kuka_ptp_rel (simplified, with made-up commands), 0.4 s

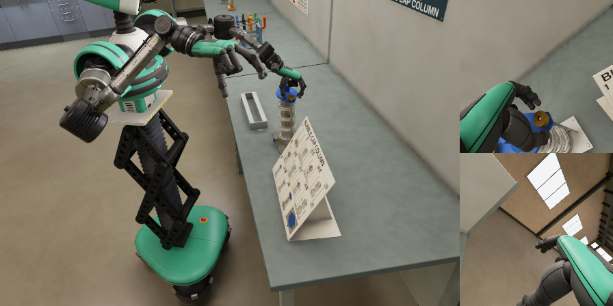R joints 75 70 -40 105 47 -74 29, 552 -405 1399, 47 -25 -85, 86 -8 50, 96, tips 15 -10 123, 24 103 125, 6 103 125, -10 40 66, -22 39 59. L joints 84 37 -90 88 48 -77 79, 593 164 1079, 0 0 -100, -93 -38 0, 45, tips 15 -17 124, 23 -77 125, 6 -77 125, -10 -40 66, -21 -39 60. Torso joints 406. Base. Camera 765 -1127 1740, -28 76 -58, 96 27 -11

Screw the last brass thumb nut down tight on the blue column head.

R: PTP_REL {A1 0.06, A2 -0.07, A3 -0.01, A4 0.09, A5 -0.07, A6 -0.14, A7 0.05}
L: PTP_REL {A1 -0.15, A2 0.33, A3 -0.04, A4 0.66, A5 -0.19, A6 -0.10, A7 0.36}
L: GRIP(20.8)
L: SET_thumb({thumb_x 0.0, thumb_y -11.8, thumb_z 0.0})
L: SET_index({index_x 0.0, index_y 13.6, index_z 0.0})
L: SET_middle({middle_x -0.1, middle_y 14.0, middle_z 0.0})
